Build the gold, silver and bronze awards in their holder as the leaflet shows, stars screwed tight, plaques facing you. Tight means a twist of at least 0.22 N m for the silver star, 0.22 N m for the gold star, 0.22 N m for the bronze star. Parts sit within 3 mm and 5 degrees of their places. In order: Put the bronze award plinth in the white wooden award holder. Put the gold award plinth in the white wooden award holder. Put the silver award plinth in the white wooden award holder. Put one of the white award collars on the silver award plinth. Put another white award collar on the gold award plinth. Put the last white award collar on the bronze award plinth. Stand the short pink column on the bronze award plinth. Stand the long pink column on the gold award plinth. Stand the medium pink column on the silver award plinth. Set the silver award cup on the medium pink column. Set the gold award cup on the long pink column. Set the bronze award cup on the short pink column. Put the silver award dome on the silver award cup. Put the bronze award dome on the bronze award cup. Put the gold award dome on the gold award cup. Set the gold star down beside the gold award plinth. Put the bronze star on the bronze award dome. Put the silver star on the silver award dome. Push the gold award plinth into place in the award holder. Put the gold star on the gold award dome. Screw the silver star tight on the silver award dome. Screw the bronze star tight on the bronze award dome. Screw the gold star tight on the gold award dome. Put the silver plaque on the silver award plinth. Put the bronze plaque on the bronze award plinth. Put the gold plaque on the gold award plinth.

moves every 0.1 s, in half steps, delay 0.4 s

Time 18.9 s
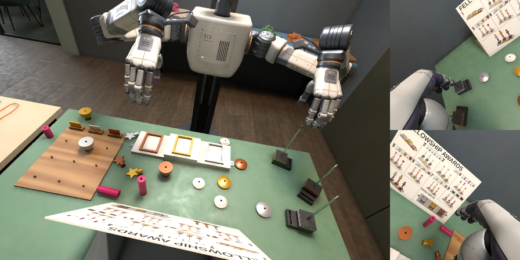C544 R478576366500600500485500401096t515488623i521606624m504606625r487607622l472604602e427565440 L600584368500600500515500599096t515512623i521394624m504394625r487393622l472396602e660581434

hold
B500495500
B500484500
B500469501
B501454501
B501445501
B500442501
B500444501
B500452501
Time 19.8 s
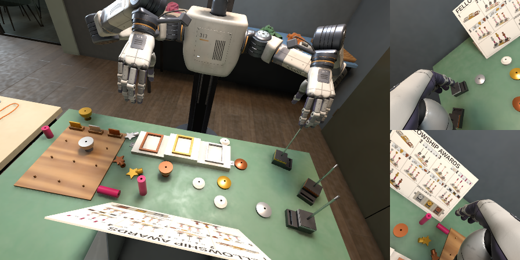C544 R471576367499600500485500401096t515488623i521606624m504606625r487607622l472604602e420565441 L593584370499600500515500599096t515512623i521394624m504394625r487393622l472396602e654581435

B500463501
B501478500
hold
hold
hold
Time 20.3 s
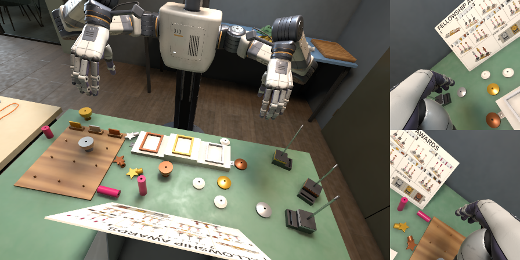C544 R441576371500600500485500401096t515488623i521606624m504606625r487607622l472604602e392565445 L563584374500600500514500599096t515512623i521394624m504394625r487393622l472396602e625581439

hold
hold
hold
hold
hold
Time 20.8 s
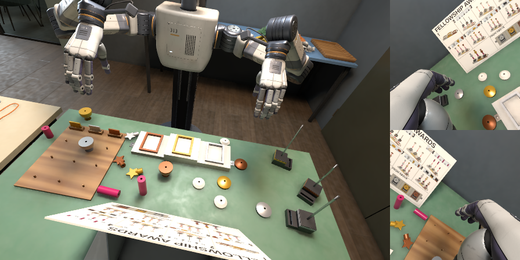C544 R439576371500600500486500401096t515488623i521606624m504606625r487607622l472604602e387566445 L561584374500600500514500599096t515512623i521394624m504394625r487393622l472396602e620581440

hold
hold
hold
hold
Li501500500r500516501l500505502
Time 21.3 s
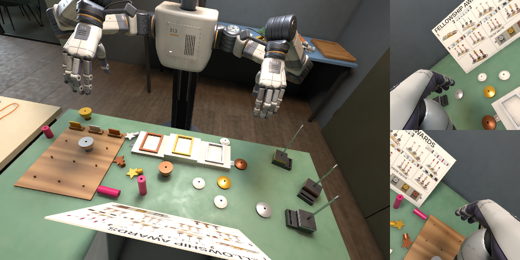C544 R439576371500600500485500401096t515488623i521606624m504606625r487607622l472604602e387565445 L561584374500600500514500599096t515512623i521394624m504394625r487393622l472396602e620581440

Li502500500m501500500r500543492l502529507
Li502500500m502500500r502562465l506558491
Lr503547448l507558463
Ll504532455
Ll501507468
